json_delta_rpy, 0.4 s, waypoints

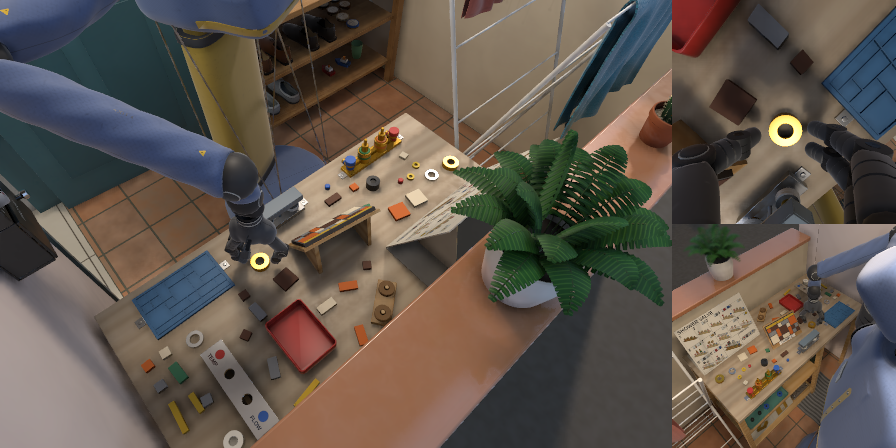R 347 -685 47, -4 1 -100, -98 -21 3, 59, tips 0 -41 177, 15 40 178, -15 40 178. Base. Camera 722 -1112 1009, -19 51 -84, 93 36 1

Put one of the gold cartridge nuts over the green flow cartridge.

{"arm": {"position": {"x": -1.5, "y": 0.2, "z": -9.8}, "rotation": {"roll": -0.3, "pitch": -0.7, "yaw": 0.0}, "thumb": {"thumb_x": 0.0, "thumb_y": 0.5, "thumb_z": -0.1}, "index": {"index_x": 0.0, "index_y": 0.0, "index_z": -0.1}, "middle": {"middle_x": 0.0, "middle_y": 0.3, "middle_z": -0.1}}}
